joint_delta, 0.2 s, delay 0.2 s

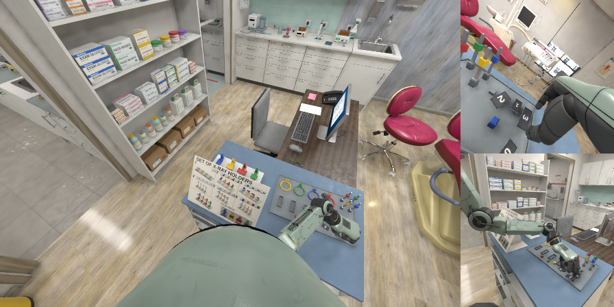R joints 51 18 68 -50 -67 75, 337 -555 55, -12 -22 -97, -39 -89 25, 26, tips 19 25 149, 19 87 150, 8 53 90, -13 48 79. Torso joints 818. Base. Camera 106 2 943, 64 2 -77, 3 -100 0

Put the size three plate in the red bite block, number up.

R500508483499502508499t500500500i500500500m500500500r500500500 B500500500
